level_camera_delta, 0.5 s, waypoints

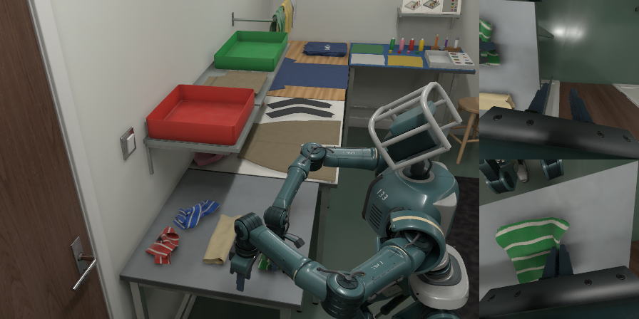R 93 1080 1110, 0 100 -1, -24 -1 -97, 4. L -12 954 922, -8 100 3, -40 0 -92, 40. Base. Camera 1095, -1 51 86, 100 3 0

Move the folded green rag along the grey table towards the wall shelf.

R501478506500499500496 L500500500
